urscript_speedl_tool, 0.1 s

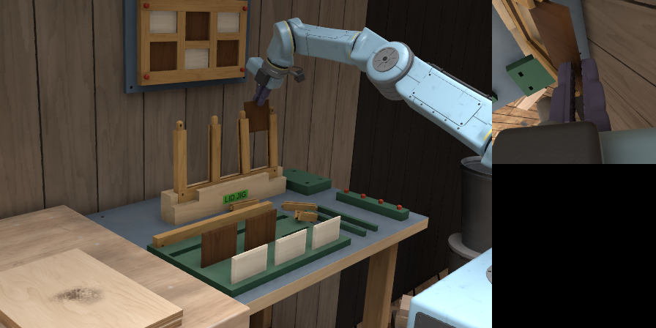R 49 259 1522, -33 89 33, -63 -46 63, 7. Base. Camera 511, 1 28 96, 100 -5 0

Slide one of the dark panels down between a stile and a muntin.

speedl(in_tool([-0.002, -0.071, 0.107, 0.26, -0.10, 0.04]), a=5)
rq_move(254)
set_base([0.000, 0.000, 0.00])
